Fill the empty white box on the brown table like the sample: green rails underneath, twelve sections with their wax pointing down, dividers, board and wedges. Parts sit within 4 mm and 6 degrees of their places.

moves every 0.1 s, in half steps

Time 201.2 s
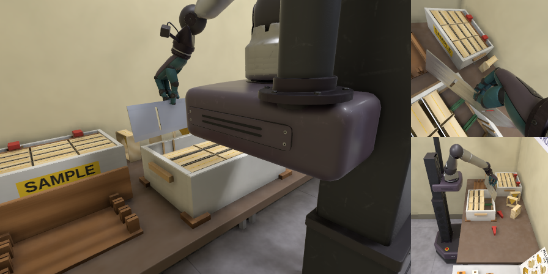C518 R474526432512598483414518547000t516540624i522552626m504552624r488549622l473549609e562421414

R609518570497526495500e585530484
R576530547e564542502
R543536527e534534513
R518528510
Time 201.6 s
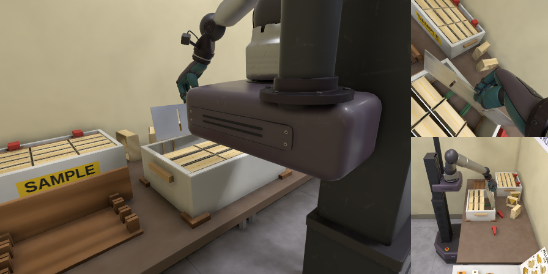C518 R486532440512597481418520554000t515539624i523552626m504551624r488549622l473549609e574426413

hold
R501502498500500500500
hold
hold
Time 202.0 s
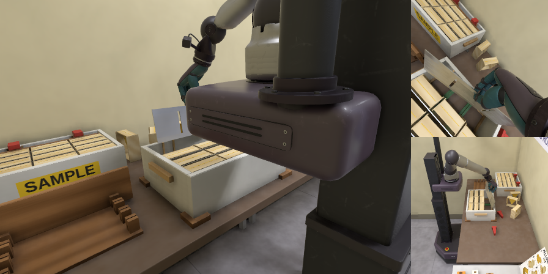C518 R486533440512597481418520554000t515539624i523552626m504551624r488549622l473549609e574427414

hold
hold
R500498497t500517494r501495498
R498498496
hold
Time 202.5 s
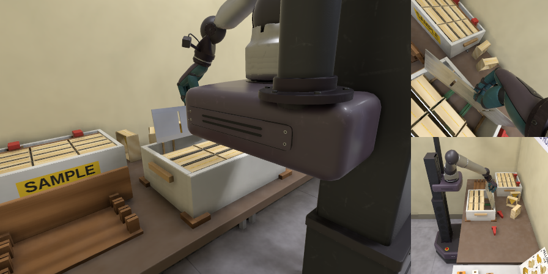C518 R486533440512598481418520554000t516539624i523552626m504551624r488548622l473549609e574427414

hold
hold
R503520500497506495500
R506544502492510491500
